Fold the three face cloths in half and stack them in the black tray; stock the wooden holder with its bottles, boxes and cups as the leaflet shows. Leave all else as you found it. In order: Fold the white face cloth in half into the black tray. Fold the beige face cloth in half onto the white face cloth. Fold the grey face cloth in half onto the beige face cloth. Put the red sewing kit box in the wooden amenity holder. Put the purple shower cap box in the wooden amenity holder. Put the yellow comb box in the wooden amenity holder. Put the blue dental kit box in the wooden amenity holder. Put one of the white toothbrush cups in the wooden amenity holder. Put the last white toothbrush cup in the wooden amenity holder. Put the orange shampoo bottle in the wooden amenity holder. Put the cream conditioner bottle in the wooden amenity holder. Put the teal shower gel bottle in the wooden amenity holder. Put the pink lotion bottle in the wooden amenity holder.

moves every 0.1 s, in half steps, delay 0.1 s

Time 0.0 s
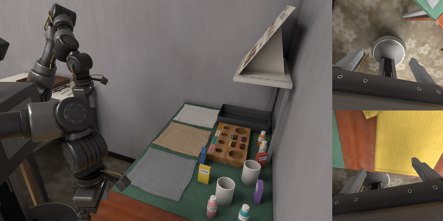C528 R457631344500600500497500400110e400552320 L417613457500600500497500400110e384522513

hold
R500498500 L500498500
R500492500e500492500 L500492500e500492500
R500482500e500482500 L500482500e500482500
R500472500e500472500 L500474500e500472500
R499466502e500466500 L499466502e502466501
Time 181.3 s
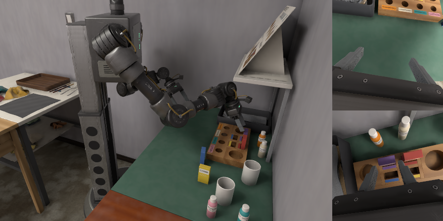C528 R599646481546587480460500408050e510612450 L528641539555575464445500416110e436633585

R479496488
R458492473
R446492462
R447492460500502500500
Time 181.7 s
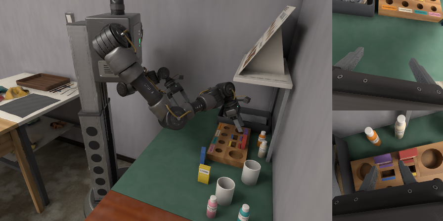C528 R594645478546587481461500408050e505616445 L528641539555575464445500416110e436633585

R450494460
R450494460500500500497
R449496457500500500497
R451498456
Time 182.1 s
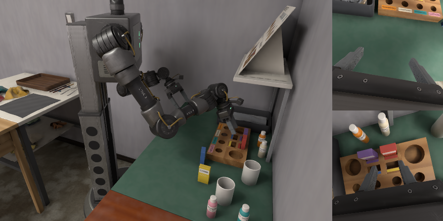C528 R582643468546587481460501408049e495620439 L528641539555575464445500416110e436633585

R450500450
R450500453
R450500450
R450500450
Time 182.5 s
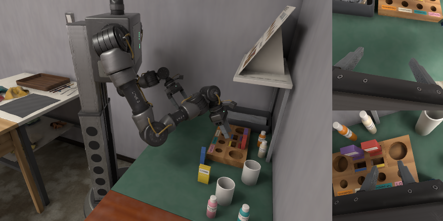C528 R572643458546587481460501408047e484624433 L528641539555575464445500416110e436633585

R449500447
R450502446
R449502444
R449502444
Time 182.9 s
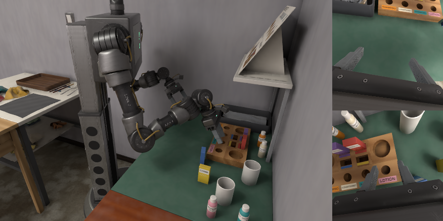C528 R563643449546587481460501408047e471628429 L528641539555575464445500416110e436633585

R450502443
R451502441499500502497
R450504438497500500497
R450504438
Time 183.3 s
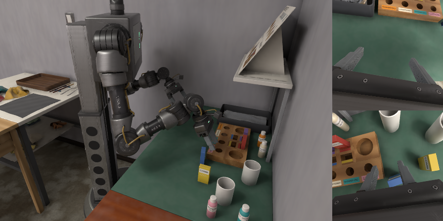C528 R551644435546587481461500408044e458630429 L528641539555575464445500416110e436633585

R450504438500500500500e441514539
R450504436e449514559
R451506434e458512566
R454506436e474508562
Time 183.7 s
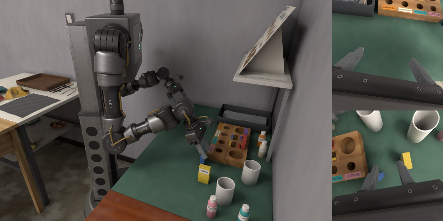C528 R542644424546587481461501408044e447633441 L528641539555575464445500416110e436633585

R469506457e486504537
Re494502508
R501500496
hold
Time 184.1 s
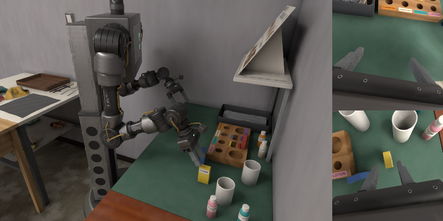C528 R537645417546587481461501408044e446634447 L528641539555575464445500416110e436633585

hold
R506512499500500500497
R511522495500500500495
R513528495
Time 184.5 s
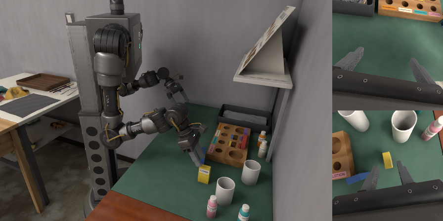C528 R537647416546587481461500408044e446634448 L528641539555575464445500416110e436633585

R513528495
R513528495
R513528495498502499495
R512528494
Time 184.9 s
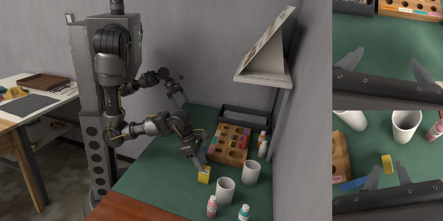C528 R541653415546587481460500408034e448634451 L528641539555575464445500416110e436633585

R509528494
R507518497
R503506500
hold
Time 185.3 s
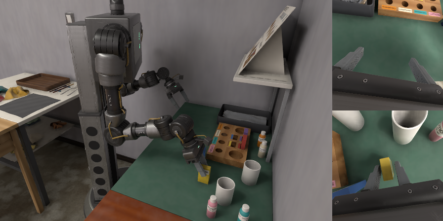C528 R542657414546587480460500408034e449634453 L528641539555575464445500416110e436633585

R500498500500500500495
R500500500
hold
R500500500500500500495
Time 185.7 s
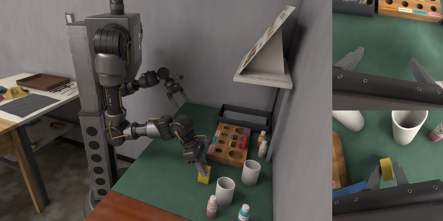C528 R542657414546587480460500408029e449634453 L528641539555575464445500416110e436633585

hold
R500500500500500500495
hold
R500500500500500500495
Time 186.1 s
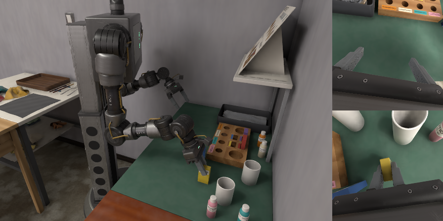C528 R542657414546587480460500408019e449634453 L528641539555575464445500416110e436633585

hold
hold
hold
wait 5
Re506500492
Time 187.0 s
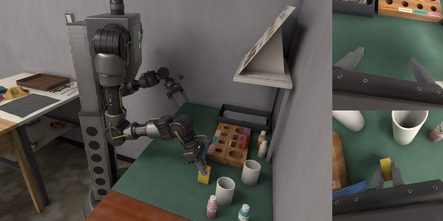C528 R542657414546587480460500408018e449634453 L528641539555575464445500416110e436633585

hold
Re507498480
R500498500
R510478502500494500500e513498458
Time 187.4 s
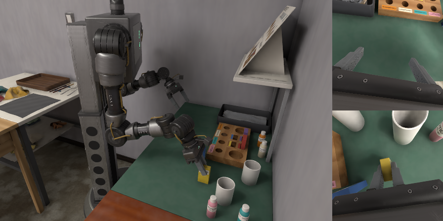C528 R542657414546587480460500408018e450634450 L528641539555575464445500416110e436633584

R521458505500490500500e525496444
R535454510500484500500e541496470
R543464518502478501500e553496508
R552476527502476501500
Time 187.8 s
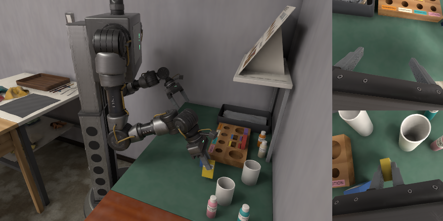C528 R550649417548587487472500404018e457633444 L528641539555575464445500416110e436633585

R556480532500476500500
R551488531498476499500
R545492534500474500500
R536496535500472500500
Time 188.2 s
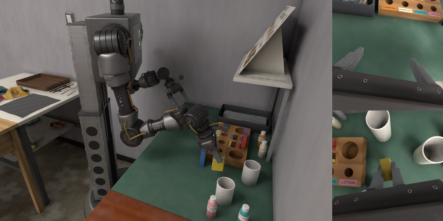C528 R559646423549587494488500401018e469632452 L528641539555575464445500416110e436633585

R531496536500470500500
R525498534501468498500
R523500533500468500500
R520502534500468500500
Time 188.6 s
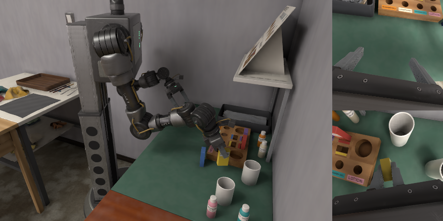C528 R565646430550587506510501401018e478629462 L528641539555575464445500416110e436633585

R519500533500468500500
R518498534500468500500
R517498531500468500500e527488514
R517500531500468500500e527488507
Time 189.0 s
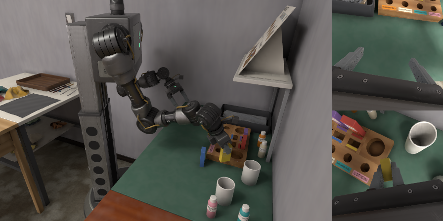C528 R569646438547587518535500406018e484626468 L528641539555575464445500416110e436633585

R516500533500468500500e527488504
R516500536500468500500e525486506
R518498534500468500500
R520498538500466500500
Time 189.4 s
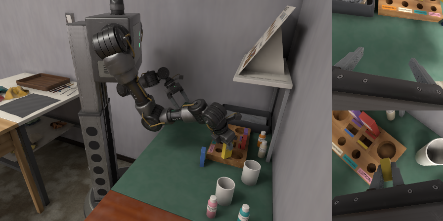C528 R572646444542587527553500415018e490624469 L528641539555575464445500416110e436633584

R520500538500466500500e528486502
R523500540500468500500e529486501
R525500542500468500500
R526500547500466500500
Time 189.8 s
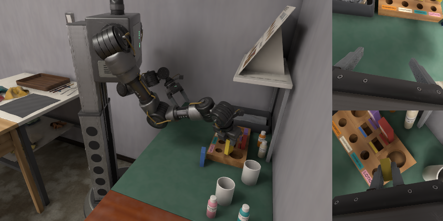C528 R577646452534587536572500431018e496620470 L528641539555575464445500416110e436633585

R526500547500466500500
R526502547500466500500
R525504544501468498500
R525504542501476498500
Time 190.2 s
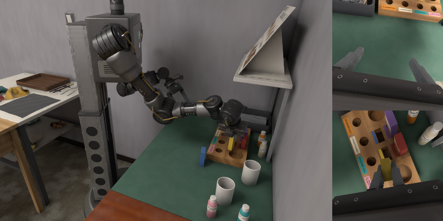C528 R582647462525587544587501450018e502616473 L528641539555575464445500416110e436633585

R522504538500484500500
R521506537500488500500
R520506534500490500500
R512504521
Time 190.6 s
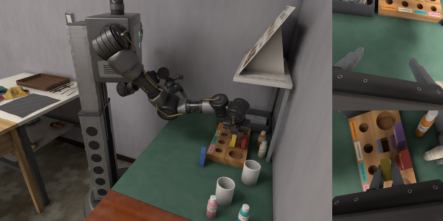C528 R587648470520587546591501460018e506612475 L528641539555575464445500416110e436633585

R504500508
hold
hold
hold
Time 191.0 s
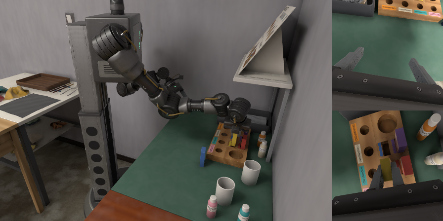C528 R587648470520586546591501459018e506612475 L528641539555575464445500416110e436633585

hold
R500502500
R500504500
R500506500
R500506500
R500506500e503498492
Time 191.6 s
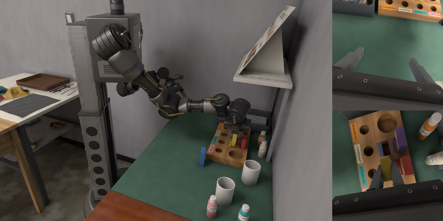C528 R587649470520586546591501459018e506612475 L528641539555575464445500416110e436633585

R500506500
R501506498
R500508500
R500508500
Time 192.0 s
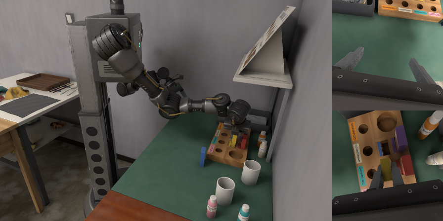C528 R587651470520586546591501459018e507612475 L528641539555575464445500416110e436633584

R499508502
R500508500
R500508500
R500508500
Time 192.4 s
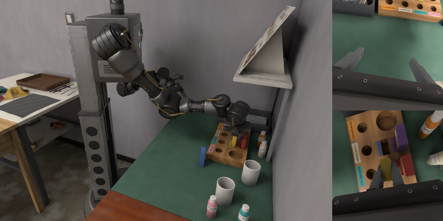C528 R587652470520586546591501459018e507611475 L528641539555575464445500416110e436633584

R500508500
R498510499
R500510500
R500510500
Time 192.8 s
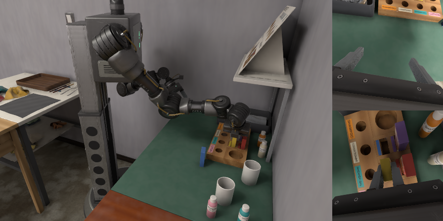C528 R587654470520586546591501459018e507611475 L528641539555575464445500416110e436633584

R500508500e505498496
Re505498496
R500500500
hold
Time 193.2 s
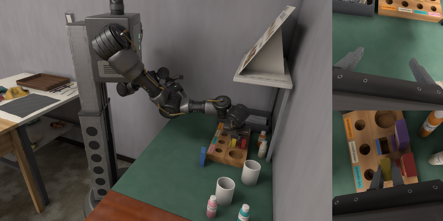C528 R587655470520586546591500459018e507611475 L528641539555575464445500416110e436633585

hold
hold
hold
hold
R500500500500500500510
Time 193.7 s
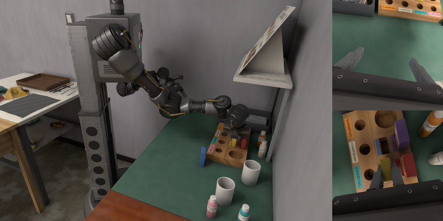C528 R587655470520587546591501459018e507611475 L528641539555575464445500416110e436633585

R498500499500500500508
hold
hold
R500496497
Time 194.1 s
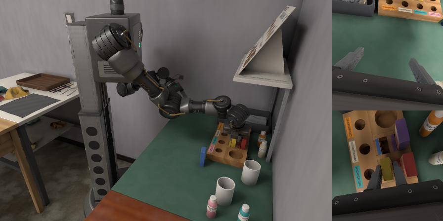C528 R587655470520587546591501459026e507611475 L528641539555575464445500416110e436633585

R497490493
R495484489e492506497
R493476483
R489470478
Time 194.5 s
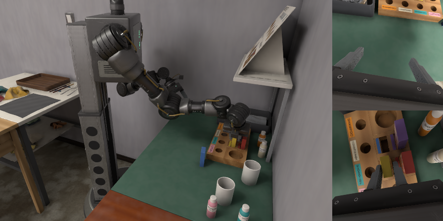C528 R586651468520587546591501459026e506612474 L528641539555575464445500416110e436633585

R488464475
R490468476
R495480487500498500500
R498494496
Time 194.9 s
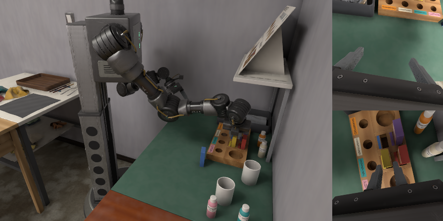C528 R584646464520587546592500460026e506613470 L528641539555575464445500416110e436633585

hold
hold
R482496480501514498503
R464492458501528498507
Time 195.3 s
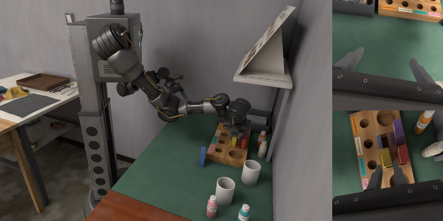C528 R582646461523586545589500454032e505614470 L528641539555575464445500416110e436633585

R452490447501534498500
R454490451501534498504
R455494456501534498500
R457494460501534498504
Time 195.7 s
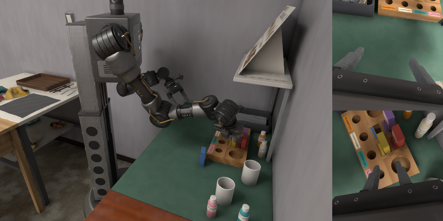C528 R574644452533586539577499436037e495621468 L528641539555575464445500416110e436633585

R458494463503534500500
R460496467502532501504
R462498474500534500500e453522487
R465498480501534498503e449522489
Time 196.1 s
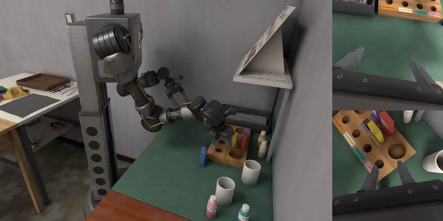C528 R564643445543585529557499418048e485626467 L528641539555575464445500416110e436633584

R466498486501532498500e450520494
R467500491500532500504
R469502493500532500500
R467502494501530498503
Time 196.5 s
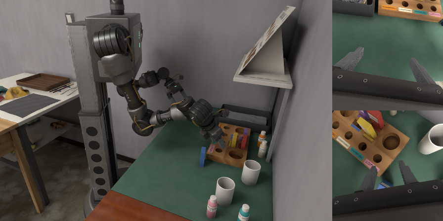C528 R558643443550585519536499407055e474630465 L528641539555575464445500416110e436633585

R467502494501530498500
R467502494500532500504
R467502494500532500500
R466502496501532498503
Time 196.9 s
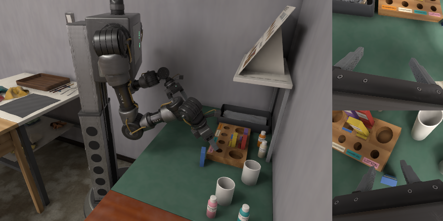C528 R552643442553585509517499402059e462633460 L528641539555575464445500416110e436633585

R467504499501530498500
R468504500501530498504
R469504503501532498500
R468504504501532498504e454476343
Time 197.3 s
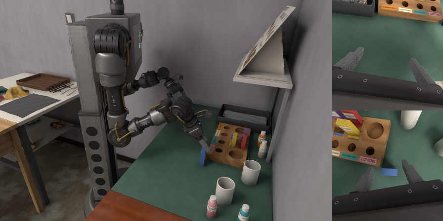C528 R545644442554584497495499400066e449633444 L528641539555575464445500416110e436633585

R468506507501530498500e476456325
R471506507501528498500e504444344
R478506507503518500500e512458403
Re507486469
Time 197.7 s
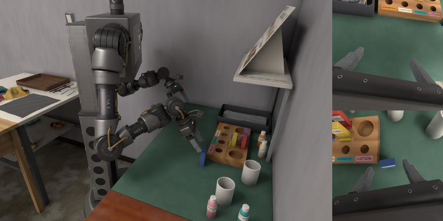C528 R539645442553583486476499403070e448623411 L528641539555575464445500416110e436633584

R498500506502502501500e499502504
Re499504509
R500500500500500500500
hold
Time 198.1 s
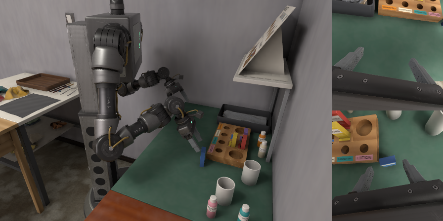C528 R539646443553584486475500403070e448623411 L528641539555575464445500416110e436633584

hold
R506510499500500500497
R511520498500498500495
R515528496
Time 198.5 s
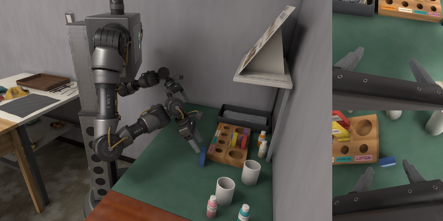C528 R540648443553584487476500403065e447625414 L528641539555575464445500416110e436633584

R516528494500500500496
R516528494
R515528496498498499497
R515528496
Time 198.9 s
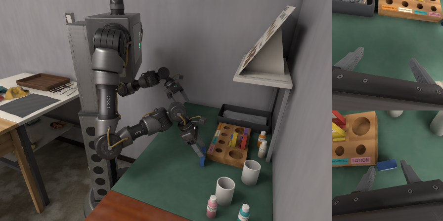C528 R543653442553584487477500403058e445628422 L528641539555575464445500416110e436633584

R513526495
hold
R504504498
hold
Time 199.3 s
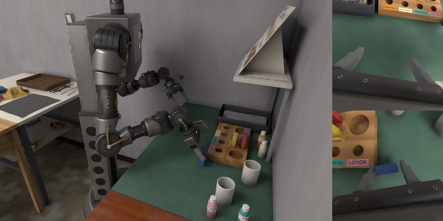C528 R545657441553584487477500403058e444630427 L528641539555575464445500416110e436633584

R500500500500500500495
hold
R500500500
R500500500500500500495
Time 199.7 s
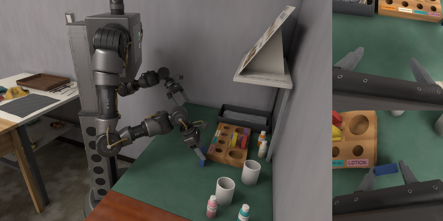C528 R545657441553584487477500403049e444630427 L528641539555575464445500416110e436633584

hold
R500500500502500501495
hold
R499500502500500500495
